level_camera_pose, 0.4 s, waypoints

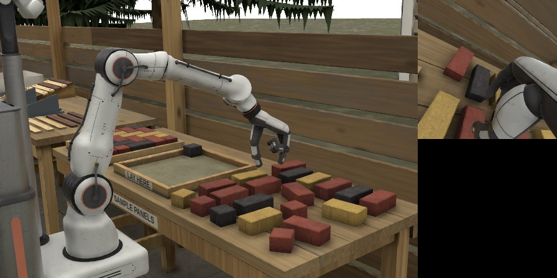R 193 522 1727, -1 100 0, 93 1 37, 37, tips 22 26 176, 22 107 178, 9 61 105, -14 57 94, -30 55 85. Base. Camera 630, -1 25 97, 100 3 0
R548631682499600500593501537037t500500500i500500500m500500500r500500500l500500500 B500500500

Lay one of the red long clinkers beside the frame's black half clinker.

R567635653500600500595500531038
